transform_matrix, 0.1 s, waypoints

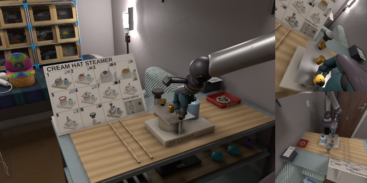R 474 126 129, -1 0 -100, 94 -34 -1, 21, tips 15 29 124, 24 65 125, 7 66 125, -10 43 56, -22 42 51. Base. Camera -161 690 586, 79 -47 -40, -52 -86 -2
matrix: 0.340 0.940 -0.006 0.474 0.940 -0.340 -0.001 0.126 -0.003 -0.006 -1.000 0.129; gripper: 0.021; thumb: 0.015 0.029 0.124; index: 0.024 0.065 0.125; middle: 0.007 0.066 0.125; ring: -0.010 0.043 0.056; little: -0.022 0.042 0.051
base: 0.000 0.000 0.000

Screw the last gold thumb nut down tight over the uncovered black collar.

matrix: 0.890 0.457 -0.004 0.476 0.457 -0.890 -0.003 0.126 -0.005 0.000 -1.000 0.130; gripper: 0.006; thumb: 0.017 0.045 0.119; index: 0.023 0.058 0.123; middle: 0.006 0.058 0.122; little: -0.021 0.041 0.052
